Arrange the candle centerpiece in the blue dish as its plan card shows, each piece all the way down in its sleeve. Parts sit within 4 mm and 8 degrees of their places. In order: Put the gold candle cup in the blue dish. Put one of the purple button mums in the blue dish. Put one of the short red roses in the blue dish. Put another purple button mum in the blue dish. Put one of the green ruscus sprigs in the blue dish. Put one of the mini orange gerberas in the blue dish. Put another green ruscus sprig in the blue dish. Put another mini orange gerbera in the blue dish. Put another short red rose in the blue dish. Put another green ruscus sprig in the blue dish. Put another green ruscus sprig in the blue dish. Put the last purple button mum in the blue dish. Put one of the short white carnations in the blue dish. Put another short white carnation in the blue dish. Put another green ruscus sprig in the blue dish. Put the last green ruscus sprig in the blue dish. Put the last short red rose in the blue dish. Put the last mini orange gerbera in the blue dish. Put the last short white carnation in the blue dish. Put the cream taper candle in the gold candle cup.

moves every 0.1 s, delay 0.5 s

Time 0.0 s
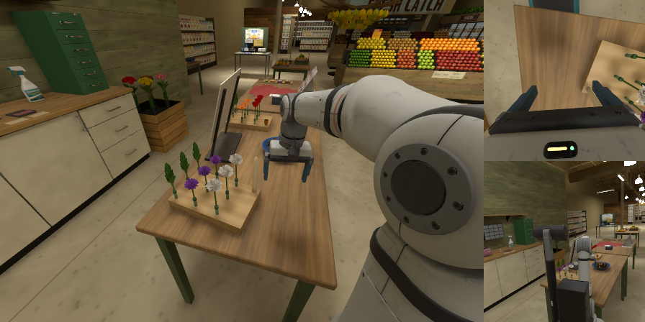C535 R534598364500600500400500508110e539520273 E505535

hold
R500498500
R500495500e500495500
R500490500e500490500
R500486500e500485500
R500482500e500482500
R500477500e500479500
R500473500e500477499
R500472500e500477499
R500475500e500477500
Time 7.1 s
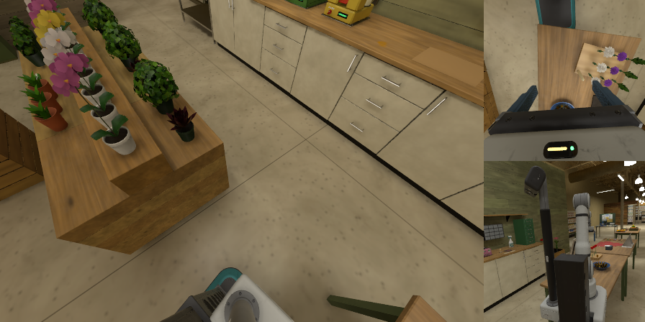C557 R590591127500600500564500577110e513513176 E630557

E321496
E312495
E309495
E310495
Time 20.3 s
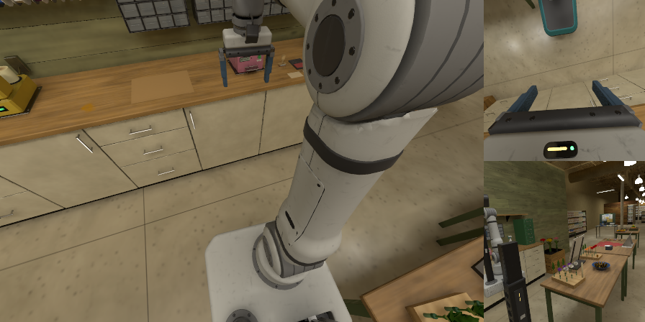C554 R503576376500600500402500482110e525513286 E486554

B522501448
B525500444
B527499440
B530498435
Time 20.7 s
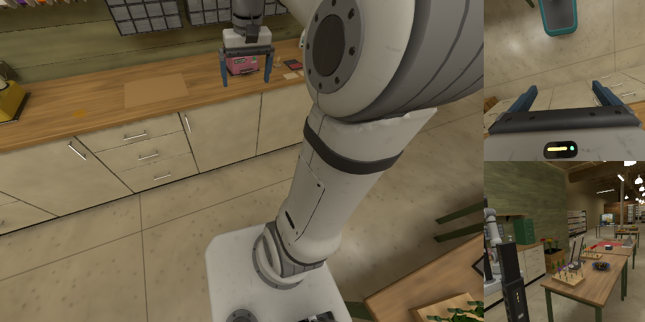C554 R503576376500600500402500482110e525514286 E486554

B532497431
R501500500 B534496428
B536495425
B538494425
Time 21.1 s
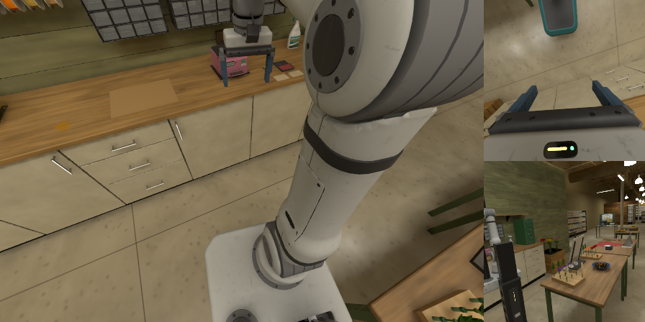C554 R503575377500600500402500482110e525514285 E486554

B539493423
B541492422
B543490426
B546489428
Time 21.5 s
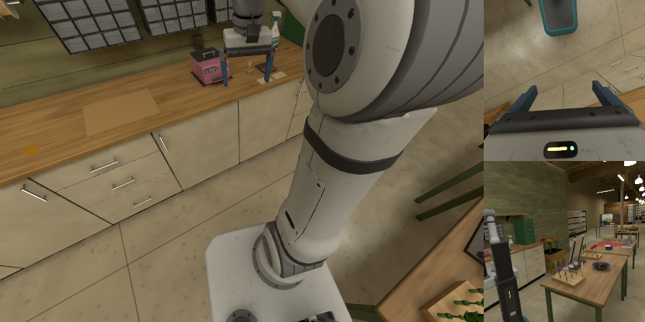C554 R503575377500600500402500482110e525514285 E486554

B546490433
B546491434
B548488438
B551486439
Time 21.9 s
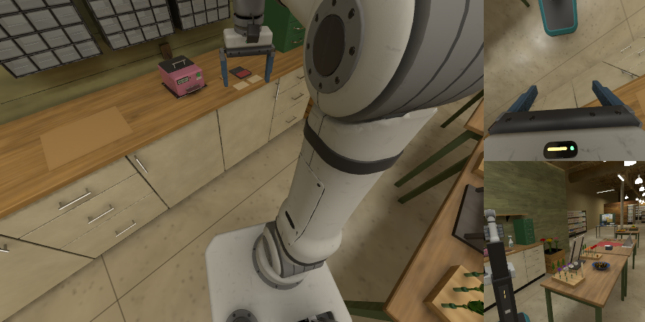C554 R503575377500600500402500482110e525513284 E486554

B551487435
B553486432
B556484432
B557484429
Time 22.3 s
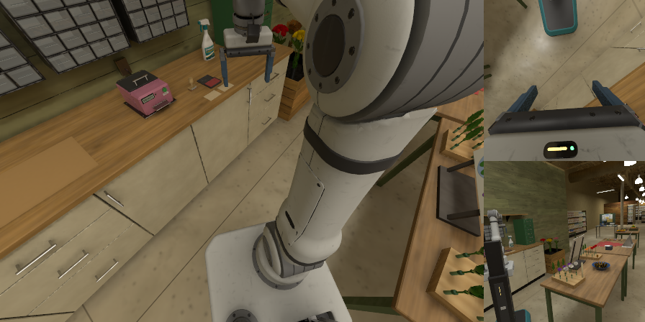C553 R503575377500600500402500482110e526513284 E486554

B555486428
B557483428
B559480433
B558481429
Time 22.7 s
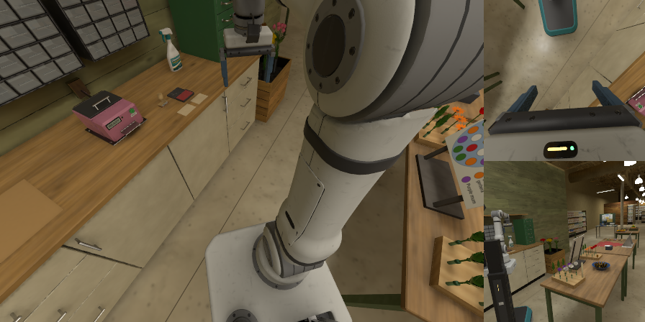C553 R503575377500600500402500482110e526513284 E486554

B557482425
B560478426
B561475425
B557478422
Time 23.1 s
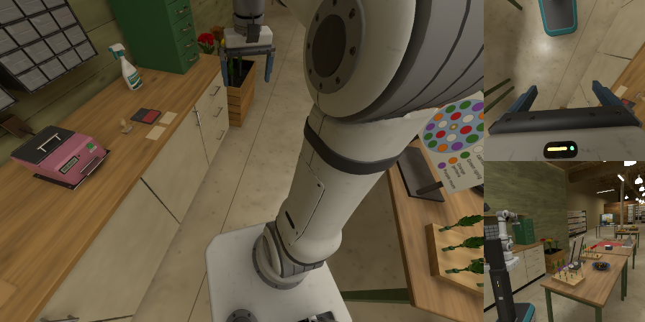C553 R503575377500600501402501482110e526513284 E486554

R498498495 B557477421
B560472431
B559471428
B556473423
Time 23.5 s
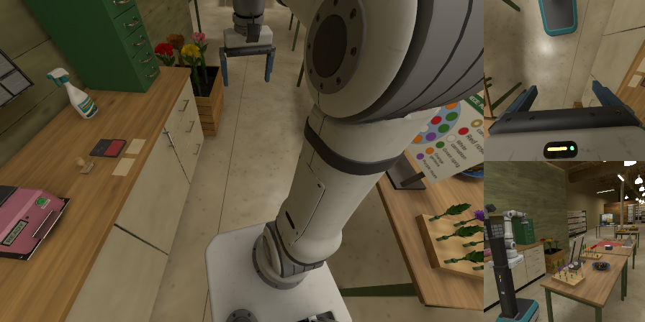C554 R503575377500600500402500482110e526513283 E486554

B558469422
B561465427
B558466423
B556468421
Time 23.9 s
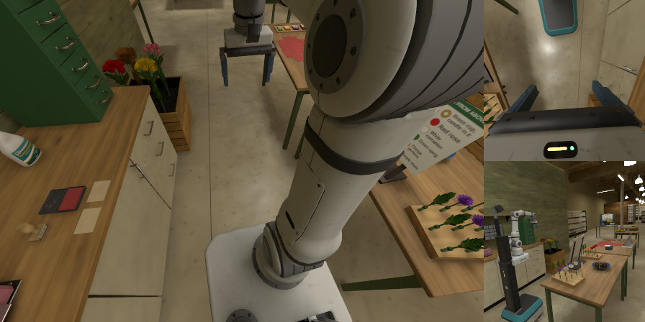C554 R503576376500600500402500482110e525514282 E486554

B559463427
B561459430
B560461424
R498499496 B560461421
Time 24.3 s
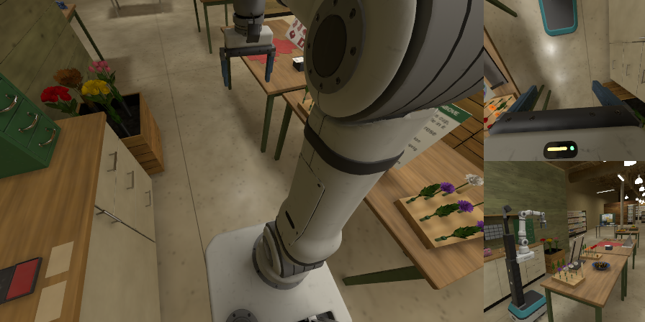C554 R503576376500600499402500482110e524514281 E486554

B565456430
B565456428
B560460428
B560458429
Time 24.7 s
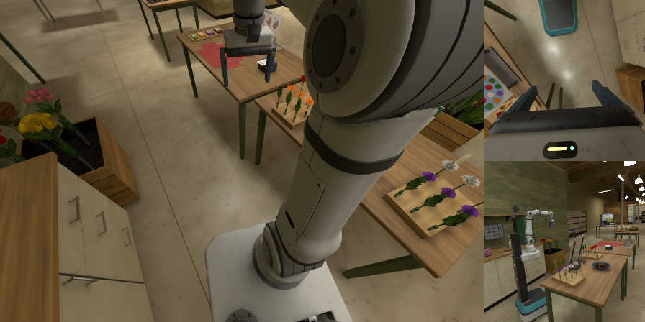C554 R503577376500600499402500482110e524514281 E486554

B561454440
B558454436
B554456432
B555452437
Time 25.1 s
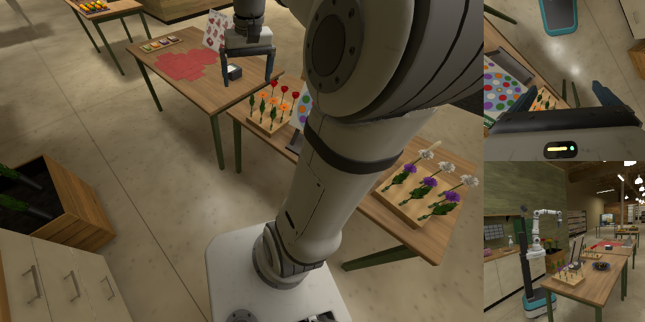C554 R503577376500600499402500482110e524514281 E486554

B554450442
B551452440
B548452440
B549448448
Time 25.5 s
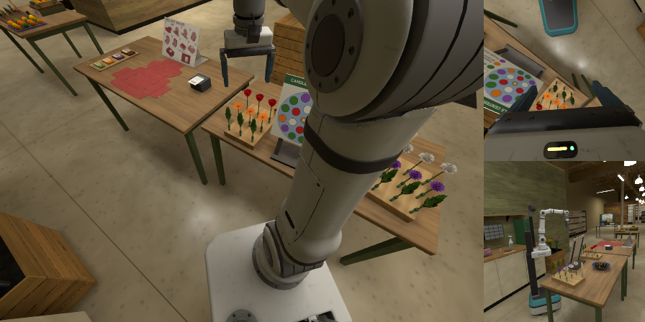C554 R503576376500600499402500482110e525514282 E486554

B546447448
B542449447
B541448450
B541445458
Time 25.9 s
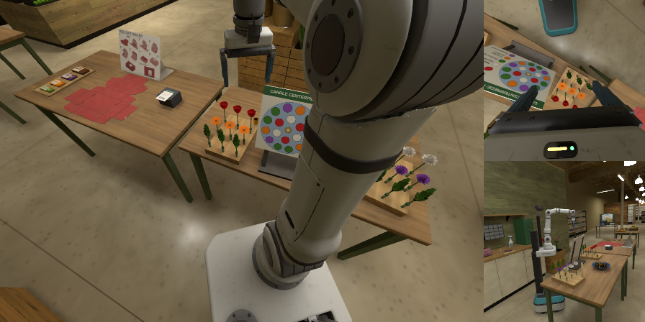C554 R504576377500600500402500482110e525514283 E486554

B537445456
B534446457
B533444461
B531443466
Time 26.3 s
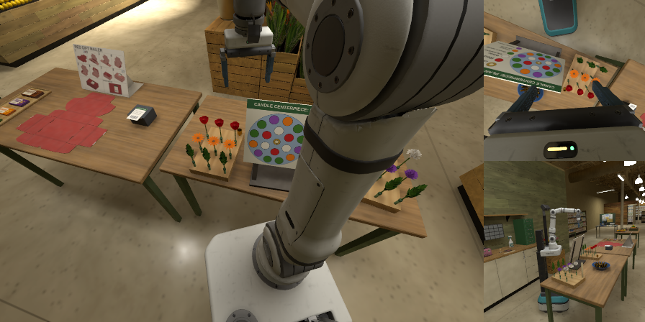C554 R504575377500600500402500482110e526513284 E486554

B528443466
B525443469
B524442473
B522441477
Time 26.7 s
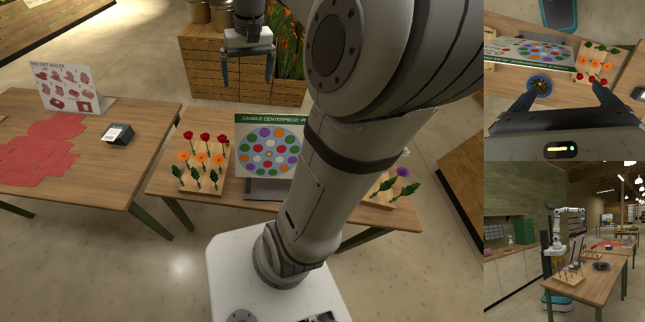C554 R504575377500600500402500482110e526513285 E486554

R501501502 B519441479
B516441484
R499499498 B514440489
B511440492
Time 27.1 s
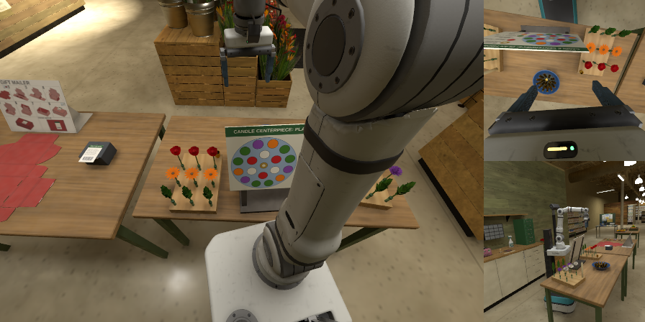C554 R504575377500600500402500482110e526513285 E486554

B509440495
B506439499
B504439503
R500500500 B501439506
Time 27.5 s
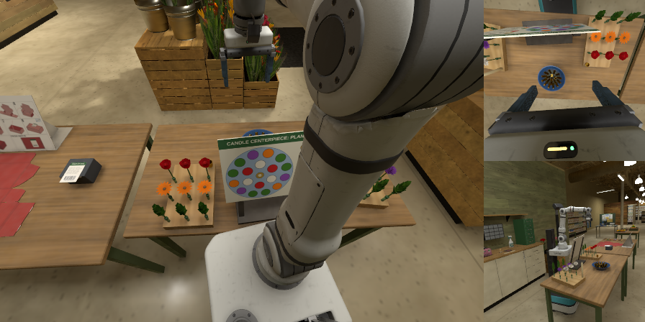C554 R504576377500600500402500482110e525514285 E486554

hold
hold
hold
hold
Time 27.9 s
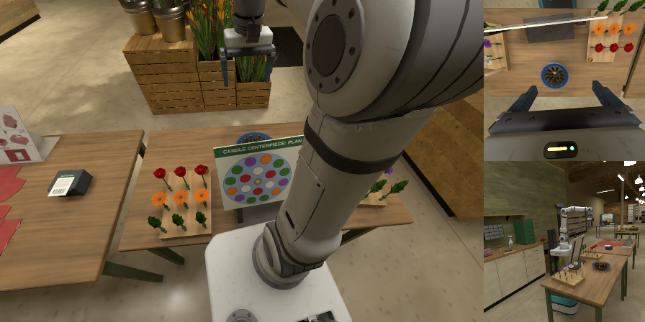C554 R503576377500600500402500482110e525514286 E486554

hold
hold
hold
R494500494 B500500500
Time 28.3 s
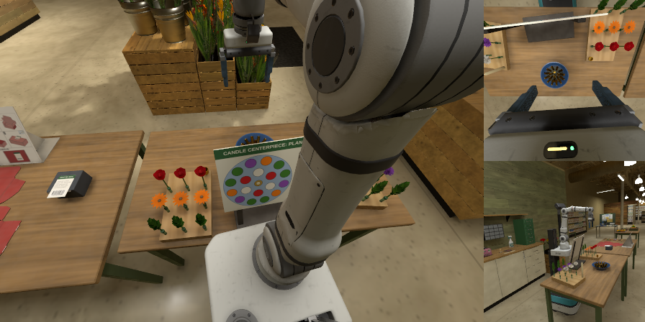C554 R503576377500600500402500482110e525514286 E486554

R486500488500499500500
R474502481499496499500
R468504475498493498500
R466504468497489497500
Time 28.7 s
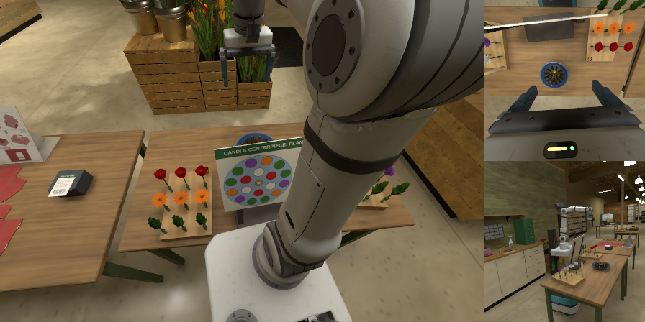C554 R503576377500600500402500482110e525513286 E486554

R463507469496485496500
R461509468495482496500
R461509465494481496500
R464508460494482497500
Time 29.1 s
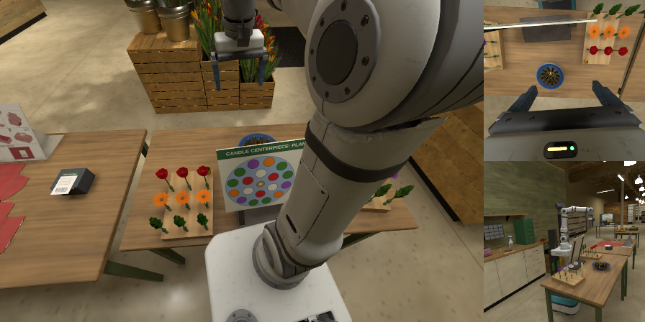C554 R496576371501600499402501479110e525513283 E486554

R468509457494482497500
R472509455493482497500
R475509453493482497500
R477509451493482498500
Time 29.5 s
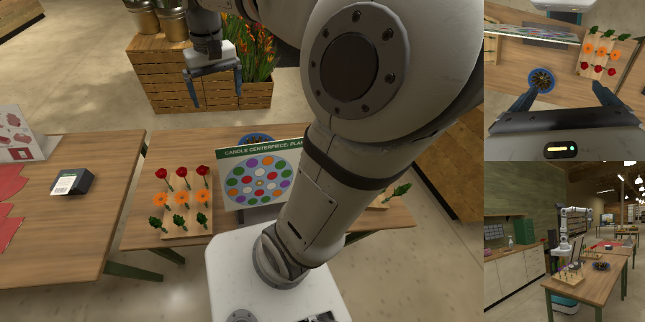C554 R481579358508600495409505459110e524513281 E486554

R480509449493483498500
R483510451494487499500
R485511455495492499500
R488510466
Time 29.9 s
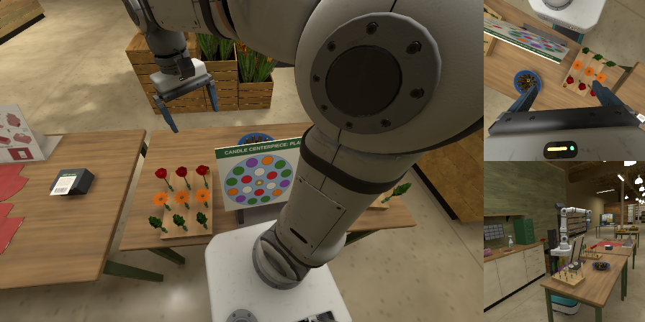C554 R469583341515598489422505437110e523513280 E486554

R491508477
R495505489
R497503495
R499501499
